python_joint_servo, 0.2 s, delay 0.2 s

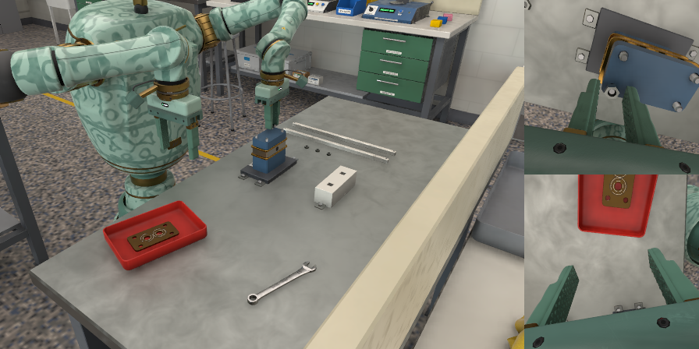R joints 121 53 -99 112 -112 115 -72, 450 -243 211, 0 0 -100, -100 -4 0, 74. L joints 125 33 -117 116 129 -83 102, 431 135 130, 0 0 -100, 7 -100 0, 25. Torso joints 291. Base. Camera 1073 -790 629, -51 69 -51, 81 59 0
right.servo_j([2.115, 0.920, -1.724, 1.948, -1.961, 1.999, -1.250])
right.gripper.move(0.074)
left.servo_j([2.187, 0.583, -2.048, 2.021, 2.251, -1.451, 1.788])
left.gripper.move(0.025)
torso.move(0.291)
base.move(0.000, 0.000, 0.000)

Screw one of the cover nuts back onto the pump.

left.servo_j([2.305, 0.520, -2.193, 2.021, 2.282, -1.301, 2.451])
left.gripper.move(0.000)
